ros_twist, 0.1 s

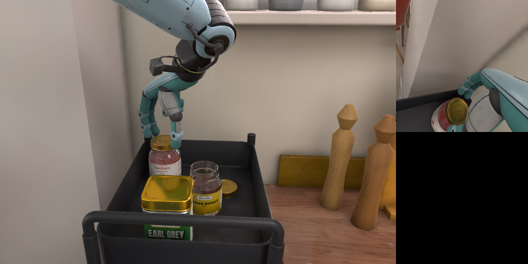R 494 -676 800, 0 0 -100, 99 14 0, 68, tips 18 13 147, 29 98 149, 7 99 149, -12 47 78, -25 46 71. Camera -78 -390 1069, 77 -51 -38, -55 -83 0

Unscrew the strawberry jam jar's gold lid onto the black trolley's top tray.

twist: {linear: {x: -0.002, y: -0.003, z: -0.002}, angular: {x: 0.00, y: 0.00, z: 0.00}}
gripper: {position: 0.067}
thumb: {thumb_x: 0.000, thumb_y: 0.000, thumb_z: 0.000}
index: {index_x: 0.000, index_y: 0.000, index_z: 0.000}
middle: {middle_x: 0.000, middle_y: 0.000, middle_z: 0.000}
ring: {ring_x: 0.000, ring_y: 0.000, ring_z: 0.000}
little: {little_x: 0.000, little_y: 0.000, little_z: 0.000}
